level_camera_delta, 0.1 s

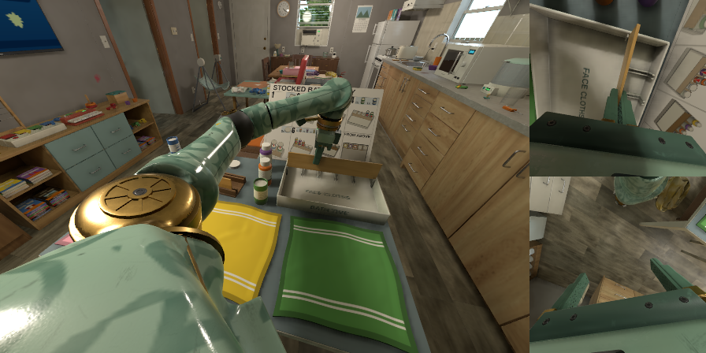R 398 195 -199, 0 100 0, -47 0 88, 110. L 176 347 537, -8 100 3, 25 -1 97, 3. Base. Head 62 38. Camera 433, 0 61 79, 100 0 0

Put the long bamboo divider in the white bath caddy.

R500500500 L500502499500500500497 B500500500 E500500
